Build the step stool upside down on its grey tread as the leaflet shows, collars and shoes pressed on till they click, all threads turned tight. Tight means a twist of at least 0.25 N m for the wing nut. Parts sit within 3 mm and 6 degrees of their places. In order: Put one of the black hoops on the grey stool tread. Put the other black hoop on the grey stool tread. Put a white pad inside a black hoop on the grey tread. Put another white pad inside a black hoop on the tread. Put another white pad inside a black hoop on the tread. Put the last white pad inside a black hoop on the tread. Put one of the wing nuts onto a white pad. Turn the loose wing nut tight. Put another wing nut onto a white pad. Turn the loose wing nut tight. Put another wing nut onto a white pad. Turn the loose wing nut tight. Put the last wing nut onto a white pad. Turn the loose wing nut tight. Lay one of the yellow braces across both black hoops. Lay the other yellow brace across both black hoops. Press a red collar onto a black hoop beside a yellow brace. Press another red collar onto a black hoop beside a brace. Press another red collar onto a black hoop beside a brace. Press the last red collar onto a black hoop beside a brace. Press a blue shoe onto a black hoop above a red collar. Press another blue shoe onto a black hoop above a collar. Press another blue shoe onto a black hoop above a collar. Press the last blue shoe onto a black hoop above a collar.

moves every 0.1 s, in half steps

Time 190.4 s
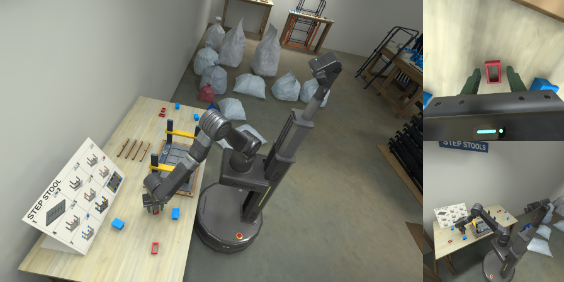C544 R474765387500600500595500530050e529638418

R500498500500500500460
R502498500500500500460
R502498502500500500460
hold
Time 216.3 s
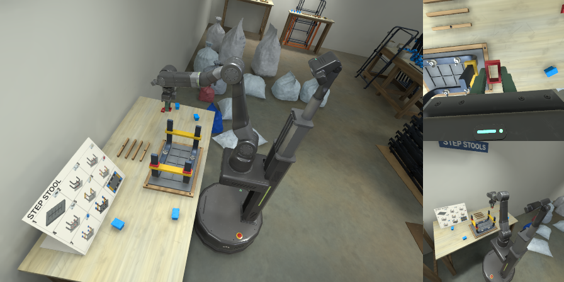C544 R467702517500600501511499599027e545611484

R532438411498498500500
R528452419
R524468431
R516492454500498500500
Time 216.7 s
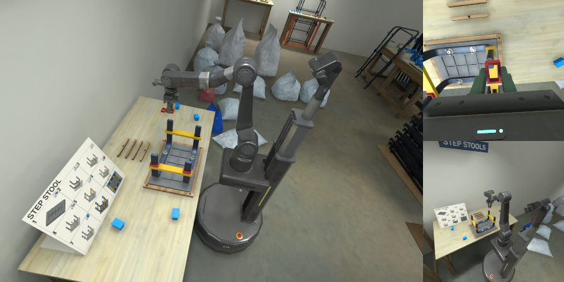C544 R472694502500600500511500599027e556606477

R510510477
R505512493
hold
R500500500
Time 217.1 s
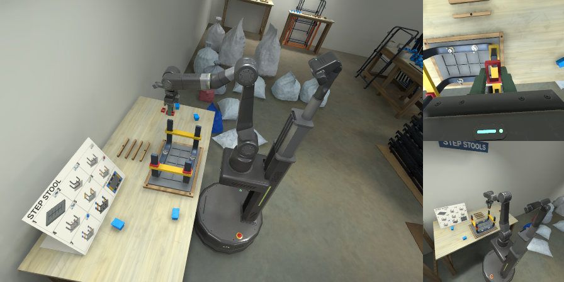C544 R473695499500600500510500600027e557605476

hold
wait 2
R502500502
hold
hold
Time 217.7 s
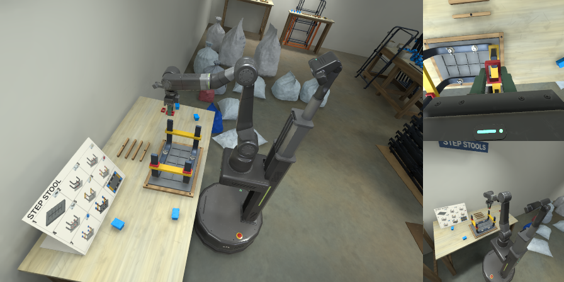C544 R473696499500600500510500600027e557605476

hold
R502518502
R504536502500502500500
R504544502
R502540502
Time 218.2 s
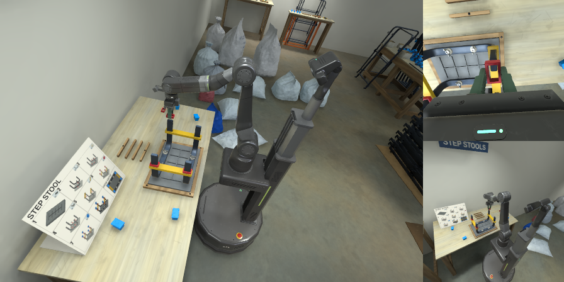C544 R473701500500600500511500599027e555606477

R502532500
R502526500
R504530500
R502540500
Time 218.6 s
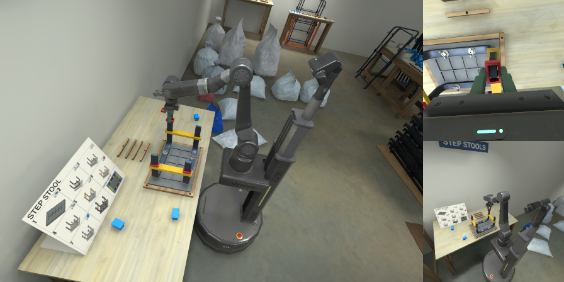C544 R473709500500600500511500599027e552607477

R502550500
R502556500
R502552500
R502546500
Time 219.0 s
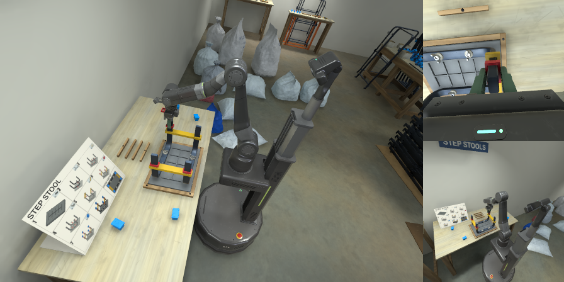C544 R473719500500600500511500599027e546609478

R502534500
R502524500
R502518500
R502520500
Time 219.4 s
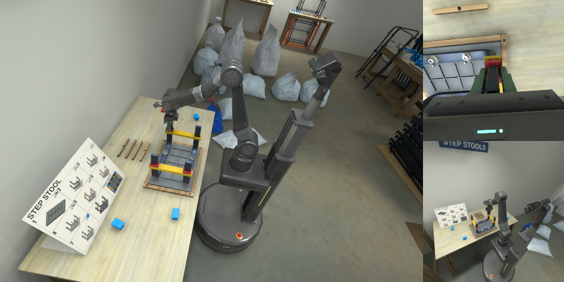C544 R473727500500600500511500599027e543611478

R502524500
R502532500
hold
hold
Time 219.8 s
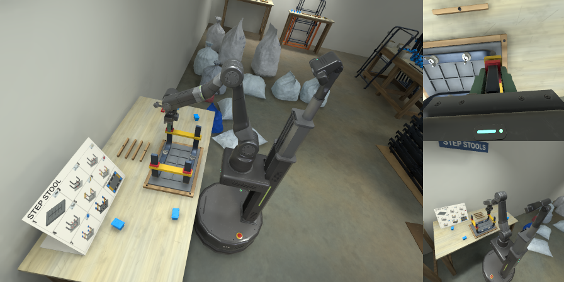C544 R473727500499600500511500599027e542611478

R502514500
R502500500
R502496500
hold
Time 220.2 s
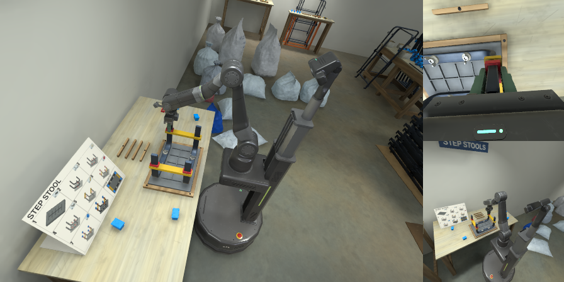C544 R473727500500600500511500599027e543611478

hold
R502496500500500498523
hold
hold
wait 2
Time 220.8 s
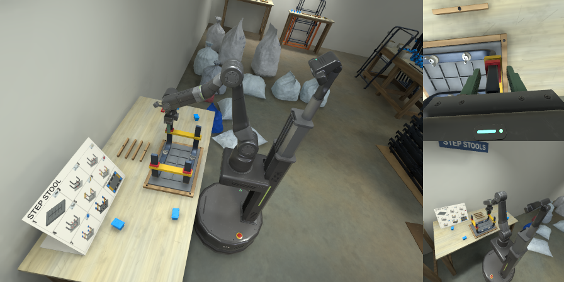C544 R473726500500600500511500599050e543611478

hold
R502486500
R502462500
R502432500
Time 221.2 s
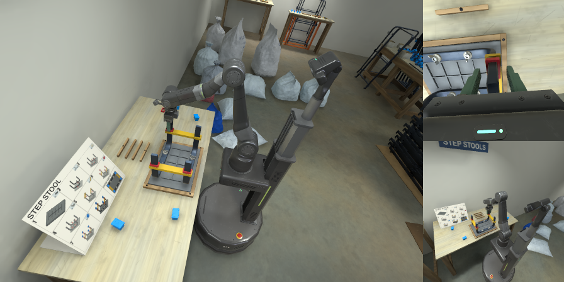C544 R473721500500600500511500599050e545610478

R504402500
R498398516500506500500
R488414543500514500500
R479454572500524500500
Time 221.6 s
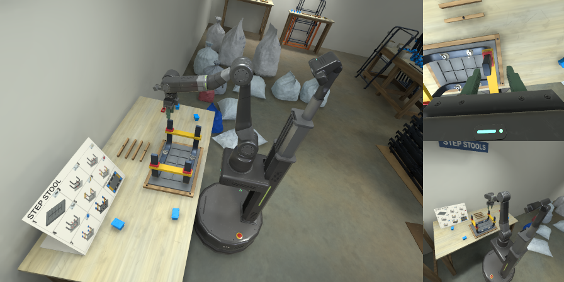C544 R471701506500600500518500598050e553607478

R473500595500536500500
R470534607500544500500
R470548607500548500500
R472554605500552500500
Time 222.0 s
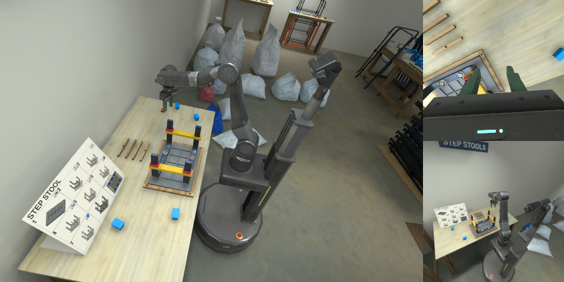C544 R466707526500600499545500589050e542612488

R472558603502554500500
R473558601502556500500
R473560599502558502500
R473560597502556502500
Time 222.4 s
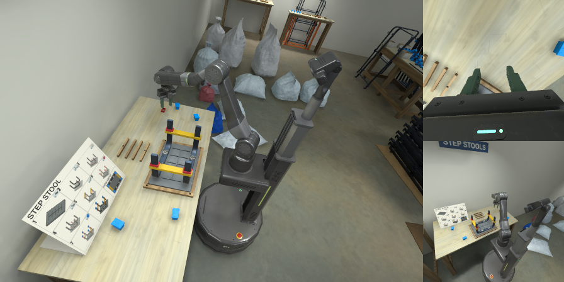C544 R459722551500600500581500559050e528623501

R473560597502556500500
R473562597502554500500
R473562597500552502500
R471560597500550502500
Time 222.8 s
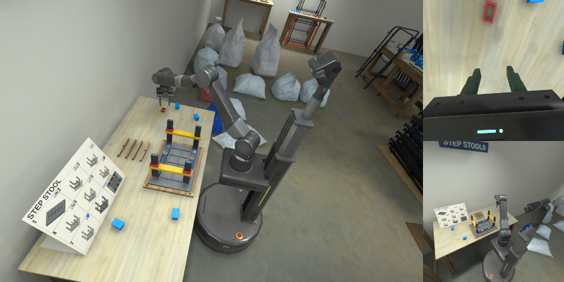C544 R453734570501600499596500526050e517638515

R471560597502546502500
R475556591502538500500
R480548580502530500500
R482538562502520502500
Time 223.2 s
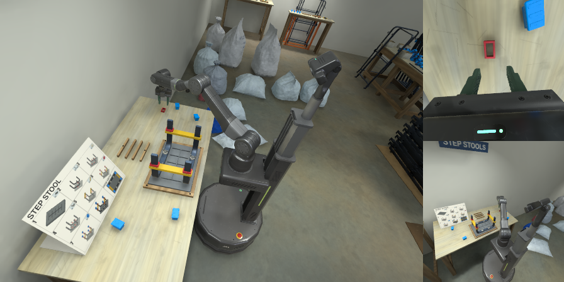C544 R447747592501600500600499495050e509658528

R488526541502512502500
R494514523500506502500
hold
hold
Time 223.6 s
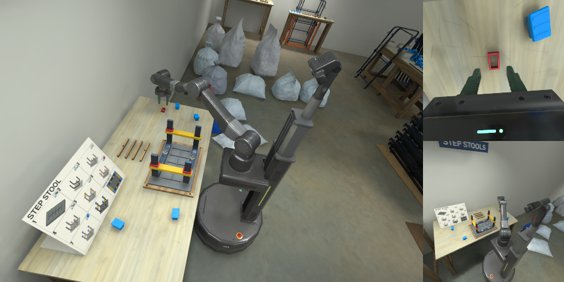C544 R445750597500600499600500491050e508667532

R502496498502500500500
hold
hold
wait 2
R502496496
